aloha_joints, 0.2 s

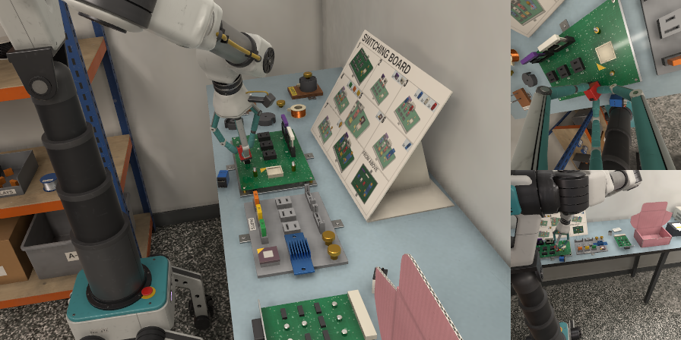R joints 85 51 -121 107 -98 39 18, 423 -114 60, 8 32 -94, -78 -57 -26, 20, tips 0 -22 199, 7 4 198, -17 10 199. Torso joints 488. Base. Camera 388 -1090 616, 5 84 -53, 99 -12 -9
[1.487, 0.889, -2.115, 1.868, -1.710, 0.688, 0.323, 0.12, 0.000, -0.022, 0.199, 0.007, 0.004, 0.198, -0.017, 0.010, 0.199, 0.488, 0.000, 0.000, 0.000]

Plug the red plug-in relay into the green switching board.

[1.312, 1.033, -2.026, 1.758, -1.247, 0.596, -0.176, 0.03, 0.000, -0.013, 0.196, 0.002, 0.002, 0.197, -0.007, -0.001, 0.195, 0.487, 0.000, 0.000, 0.000]
